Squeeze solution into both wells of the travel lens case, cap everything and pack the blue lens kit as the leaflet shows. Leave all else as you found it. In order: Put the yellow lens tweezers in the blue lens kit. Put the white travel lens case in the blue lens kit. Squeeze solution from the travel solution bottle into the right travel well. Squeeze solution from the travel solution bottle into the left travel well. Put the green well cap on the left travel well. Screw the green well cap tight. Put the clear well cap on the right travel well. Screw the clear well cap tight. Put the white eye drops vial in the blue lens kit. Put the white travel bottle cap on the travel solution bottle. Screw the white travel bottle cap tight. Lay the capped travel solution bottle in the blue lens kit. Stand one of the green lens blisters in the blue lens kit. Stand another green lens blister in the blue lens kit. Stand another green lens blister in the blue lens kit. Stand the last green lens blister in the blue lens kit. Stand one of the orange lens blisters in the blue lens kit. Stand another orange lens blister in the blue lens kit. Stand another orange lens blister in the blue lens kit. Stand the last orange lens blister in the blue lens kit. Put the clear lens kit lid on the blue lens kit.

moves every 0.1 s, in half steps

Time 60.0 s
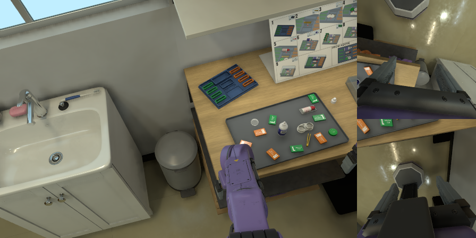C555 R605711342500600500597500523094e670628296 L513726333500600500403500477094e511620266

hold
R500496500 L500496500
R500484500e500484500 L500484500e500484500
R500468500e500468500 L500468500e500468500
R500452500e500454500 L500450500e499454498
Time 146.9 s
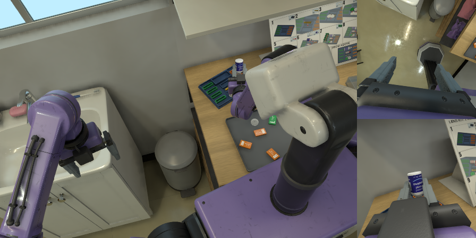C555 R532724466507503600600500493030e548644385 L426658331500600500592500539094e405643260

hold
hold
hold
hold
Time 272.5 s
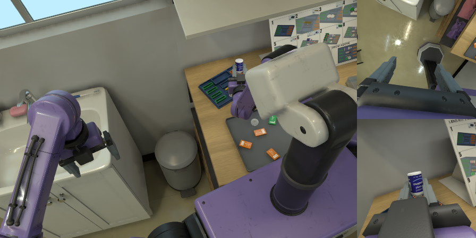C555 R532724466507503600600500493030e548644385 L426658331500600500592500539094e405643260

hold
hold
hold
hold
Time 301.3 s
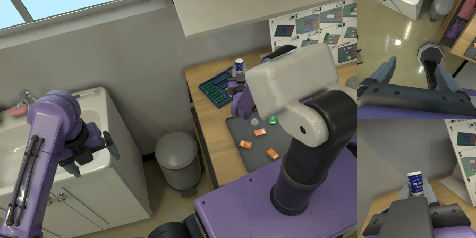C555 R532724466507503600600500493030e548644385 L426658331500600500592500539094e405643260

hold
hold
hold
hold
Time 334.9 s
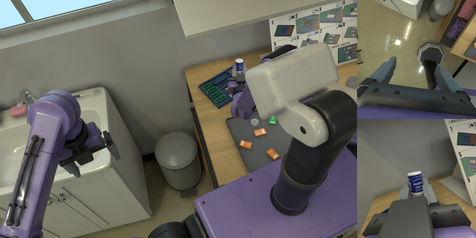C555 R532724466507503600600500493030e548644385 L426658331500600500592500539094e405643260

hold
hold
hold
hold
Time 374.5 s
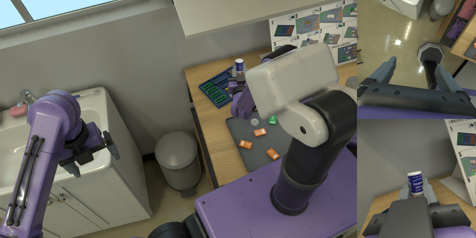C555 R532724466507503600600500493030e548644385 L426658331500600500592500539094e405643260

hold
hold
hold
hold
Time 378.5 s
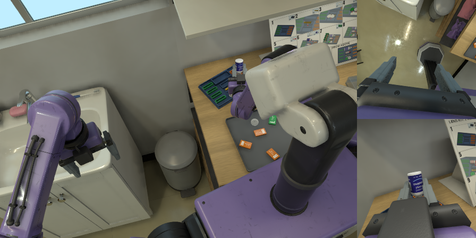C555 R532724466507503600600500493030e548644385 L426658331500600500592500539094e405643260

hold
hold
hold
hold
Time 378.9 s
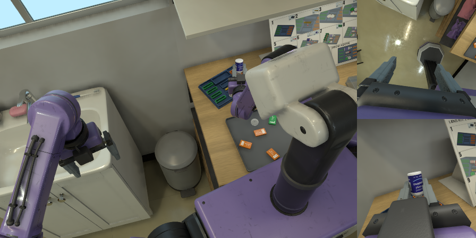C555 R532724466507503600600500493030e548644385 L426658331500600500592500539094e405643260

hold
hold
hold
hold
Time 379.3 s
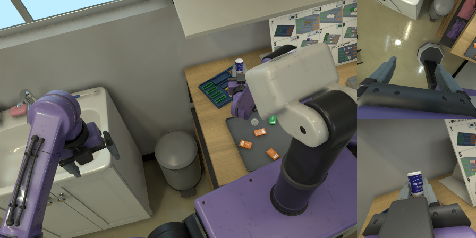C555 R532724466507503600600500493030e548644385 L426658331500600500592500539094e405643260

hold
hold
hold
hold
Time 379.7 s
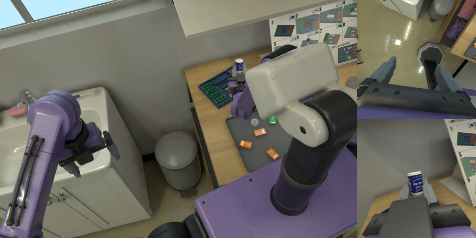C555 R532724466507503600600500493030e548644385 L426658331500600500592500539094e405643260

hold
hold
hold
hold
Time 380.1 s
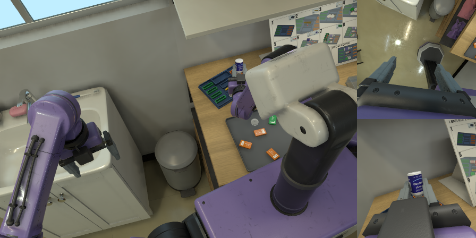C555 R532724466507503600600500493030e548644385 L426658331500600500592500539094e405643260

hold
hold
hold
hold
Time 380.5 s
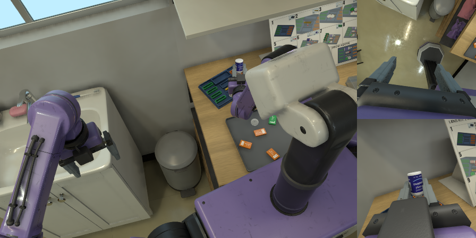C555 R532724466507503600600500493030e548644385 L426658331500600500592500539094e405643260

hold
hold
hold
hold
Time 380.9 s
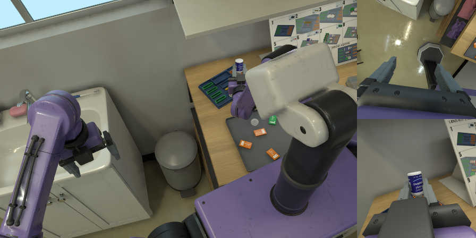C555 R532724466507503600600500493030e548644385 L426658331500600500592500539094e405643260

hold
hold
hold
hold
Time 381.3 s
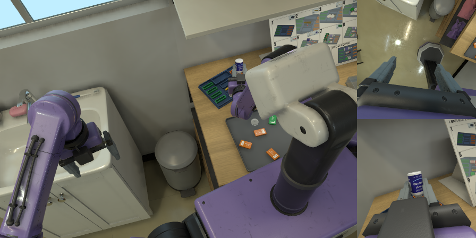C555 R532724466507503600600500493030e548644385 L426658331500600500592500539094e405643260

hold
hold
hold
hold
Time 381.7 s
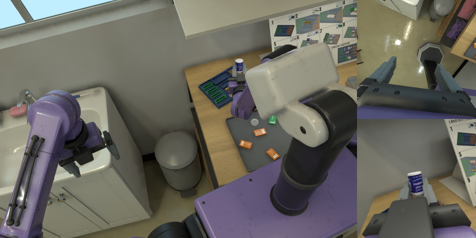C555 R532724466507503600600500493030e548644385 L426658331500600500592500539094e405643260

hold
hold
hold
hold
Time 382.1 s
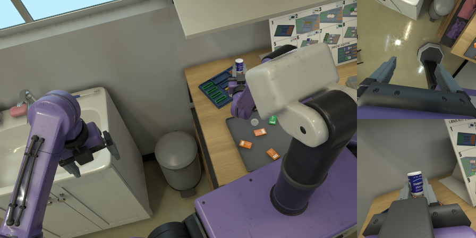C555 R532724466507503600600500493030e548644385 L426658331500600500592500539094e405643260

hold
hold
hold
hold
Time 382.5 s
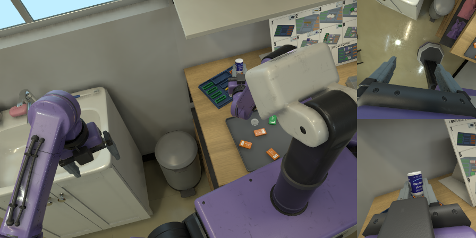C555 R532724466507503600600500493030e548644385 L426658331500600500592500539094e405643260

hold
hold
hold
hold
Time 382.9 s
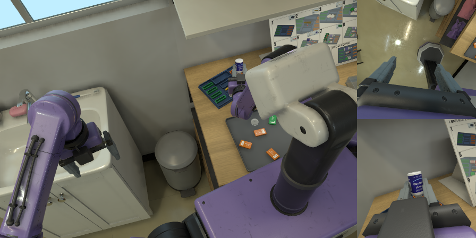C555 R532724466507503600600500493030e548644385 L426658331500600500592500539094e405643260

hold
hold
hold
hold
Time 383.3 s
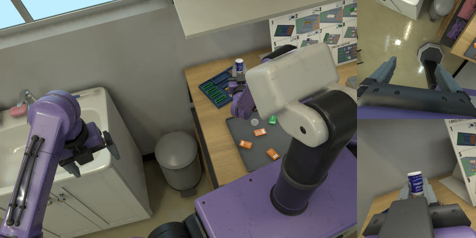C555 R532724466507503600600500493030e548644385 L426658331500600500592500539094e405643260

hold
hold
hold
hold
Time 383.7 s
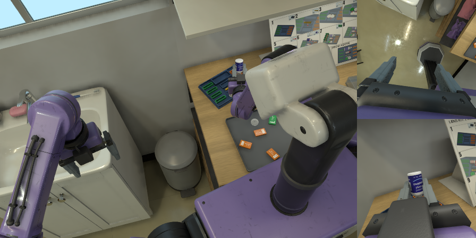C555 R532724466507503600600500493030e548644385 L426658331500600500592500539094e405643260

hold
hold
hold
hold
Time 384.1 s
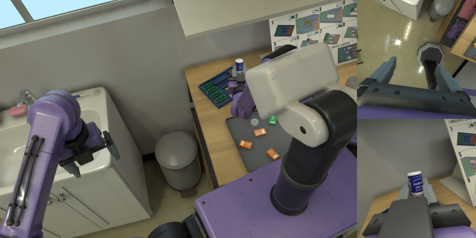C555 R532724466507503600600500493030e548644385 L426658331500600500592500539094e405643260

hold
hold
hold
hold
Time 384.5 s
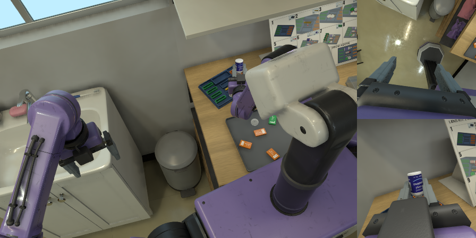C555 R532724466507503600600500493030e548644385 L426658331500600500592500539094e405643260

hold
hold
hold
hold
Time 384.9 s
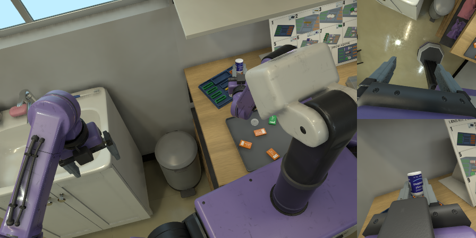C555 R532724466507503600600500493030e548644385 L426658331500600500592500539094e405643260

hold
hold
hold
hold
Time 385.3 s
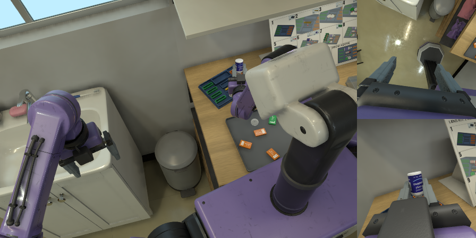C555 R532724466507503600600500493030e548644385 L426658331500600500592500539094e405643260

hold
hold
hold
hold
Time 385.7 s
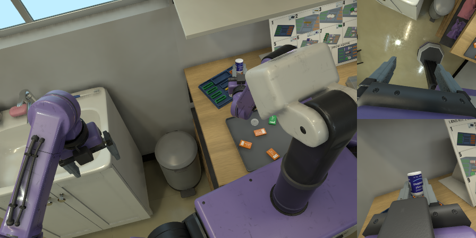C555 R532724466507503600600500493030e548644385 L426658331500600500592500539094e405643260

hold
hold
hold
hold
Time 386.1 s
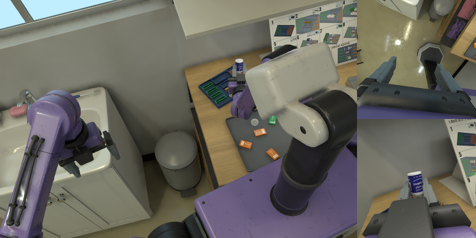C555 R532724466507503600600500493030e548644385 L426658331500600500592500539094e405643260

hold
hold
hold
hold
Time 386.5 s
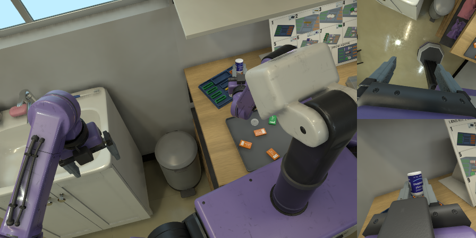C555 R532724466507503600600500493030e548644385 L426658331500600500592500539094e405643260

hold
hold
hold
hold
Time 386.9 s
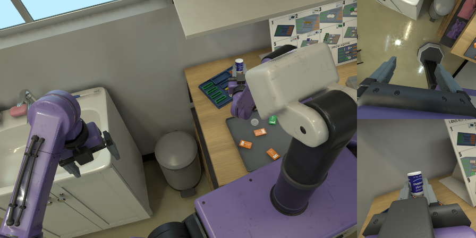C555 R532724466507503600600500493030e548644385 L426658331500600500592500539094e405643260

hold
hold
hold
hold
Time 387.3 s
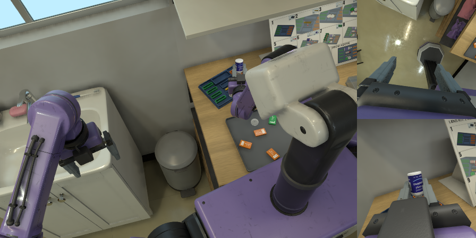C555 R532724466507503600600500493030e548644385 L426658331500600500592500539094e405643260

hold
hold
hold
hold
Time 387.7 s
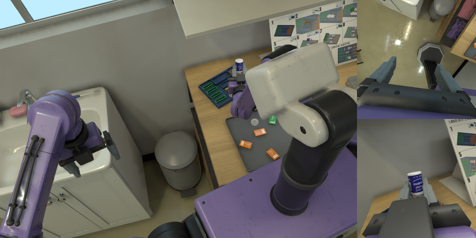C555 R532724466507503600600500493030e548644385 L426658331500600500592500539094e405643260

hold
hold
hold
hold
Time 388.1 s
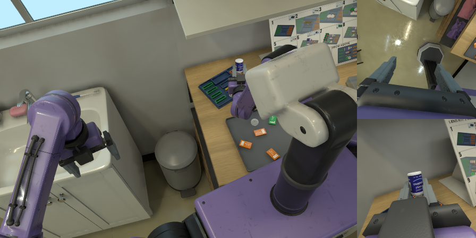C555 R532724466507503600600500493030e548644385 L426658331500600500592500539094e405643260

hold
hold
hold
hold
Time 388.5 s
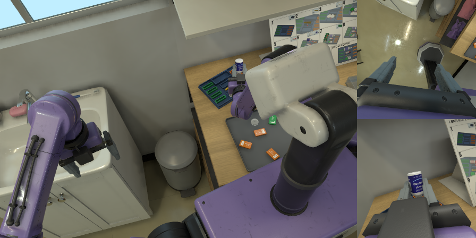C555 R532724466507503600600500493030e548644385 L426658331500600500592500539094e405643260

hold
hold
hold
hold
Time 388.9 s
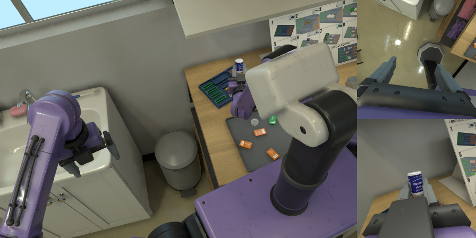C555 R532724466507503600600500493030e548644385 L426658331500600500592500539094e405643260

hold
hold
hold
hold
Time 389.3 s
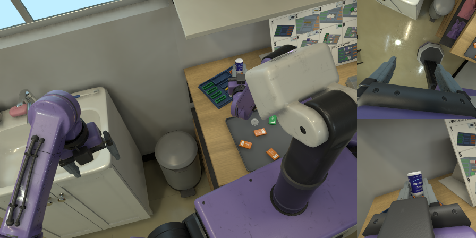C555 R532724466507503600600500493030e548644385 L426658331500600500592500539094e405643260

hold
hold
hold
hold
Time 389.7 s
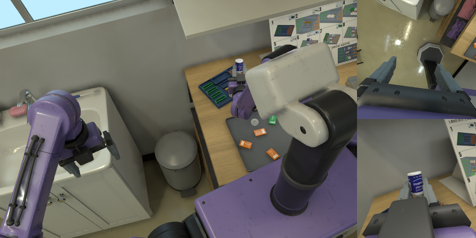C555 R532724466507503600600500493030e548644385 L426658331500600500592500539094e405643260

hold
hold
hold
hold
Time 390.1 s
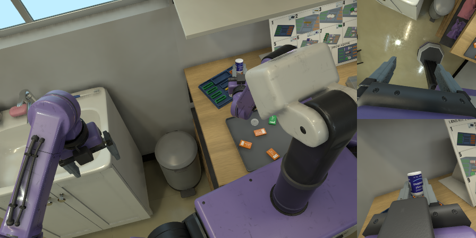C555 R532724466507503600600500493030e548644385 L426658331500600500592500539094e405643260

hold
hold
hold
hold
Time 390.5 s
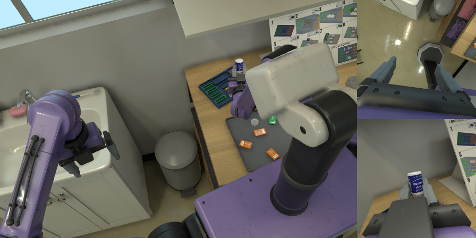C555 R532724466507503600600500493030e548644385 L426658331500600500592500539094e405643260

hold
hold
hold
hold
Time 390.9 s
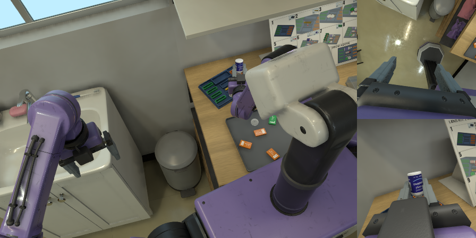C555 R532724466507503600600500493030e548644385 L426658331500600500592500539094e405643260

hold
hold
hold
hold
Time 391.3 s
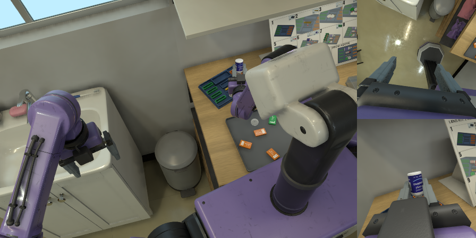C555 R532724466507503600600500493030e548644385 L426658331500600500592500539094e405643260

hold
hold
hold
hold
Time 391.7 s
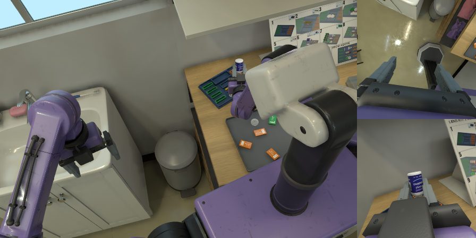C555 R532724466507503600600500493030e548644385 L426658331500600500592500539094e405643260

hold
hold
hold
hold
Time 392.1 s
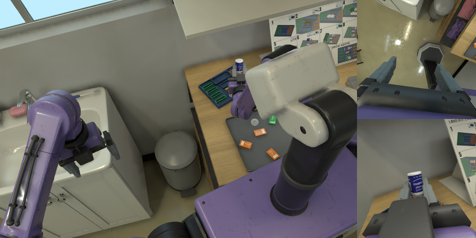C555 R532724466507503600600500493030e548644385 L426658331500600500592500539094e405643260

hold
hold
hold
hold
